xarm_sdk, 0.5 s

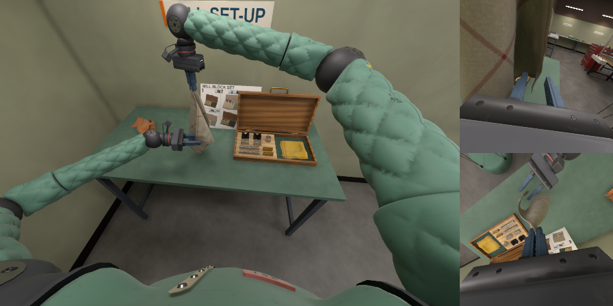R 770 197 1297, 0 -1 -100, 35 94 0, 2. L 695 194 1068, 17 -98 -13, -99 -17 -1, 34. Base. Head 3 47. Camera 145 11 1585, 67 3 -74, 5 -100 0
right.set_servo_cartesian([770.3, 197.4, 1296.9, -179.8, 0.2, 159.7])
right.set_gripper_position(15)
left.set_servo_cartesian([695.0, 194.3, 1068.2, -177.4, -82.3, -82.8])
left.set_gripper_position(266)
base.move(0.0, 0.0, 0.0)
head.move(3.1, 47.0)

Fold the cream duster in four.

right.set_servo_cartesian([770.4, 197.3, 1297.0, -179.8, 0.2, 159.7])
right.set_gripper_position(0)
left.set_servo_cartesian([695.3, 194.4, 1068.5, -178.1, -82.1, -82.1])
left.set_gripper_position(173)
base.move(0.0, 0.1, 0.0)
head.move(3.2, 46.9)
